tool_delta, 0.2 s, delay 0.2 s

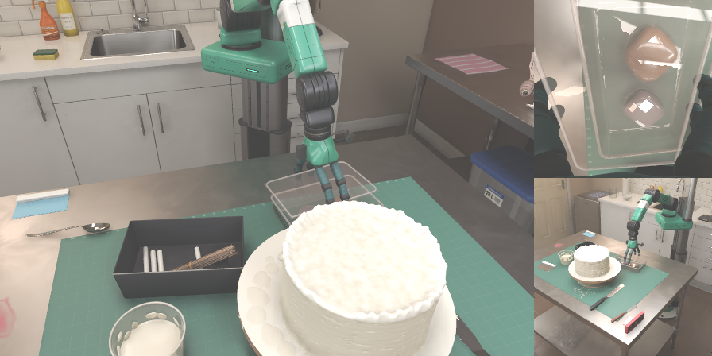R 126 580 775, 10 99 -6, 38 -9 -92, 126, tips 18 -82 141, 18 85 140, -18 86 139, -18 -83 140. Camera 638, 0 57 82, 100 0 0

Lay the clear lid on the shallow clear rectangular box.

R500530507503500500500t500510504i500483507m500484507r500512506
